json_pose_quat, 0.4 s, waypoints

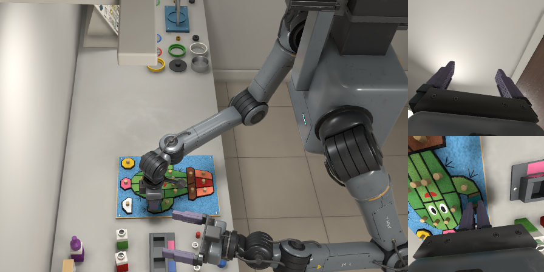R 467 -22 45, -1 0 -100, -1 100 0, 11. L 428 296 399, 97 -26 -3, 26 97 0, 94. Base. Camera 486 907 1470, -11 -65 -75, -99 8 8
{"right": {"position": [0.467, -0.022, 0.045], "rotation": [0.003, 0.005, -1.000, 0.002], "gripper": 0.011}, "left": {"position": [0.428, 0.296, 0.399], "rotation": [0.690, 0.092, 0.713, -0.092], "gripper": 0.094}, "base": [0.000, 0.000, 0.000]}

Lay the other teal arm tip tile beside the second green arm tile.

{"right": {"position": [0.467, -0.022, 0.038], "rotation": [0.002, 0.006, -1.000, 0.001], "gripper": 0.000}}
